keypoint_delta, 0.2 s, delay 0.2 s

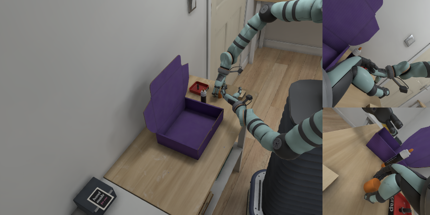R 217 939 1093, 0 100 1, -68 0 -73, 43, tips 13 11 104, 18 67 105, 4 67 105. L 263 823 993, 38 -4 92, 92 -6 -39, 55, tips 13 -5 105, 18 -73 105, 3 -73 105. Base. Camera 1723, -8 67 73, 99 12 0

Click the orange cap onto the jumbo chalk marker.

R501501500490500489510500511t500507500i500492500m500491500 Lt500500499i500500500m500501500 B500500500
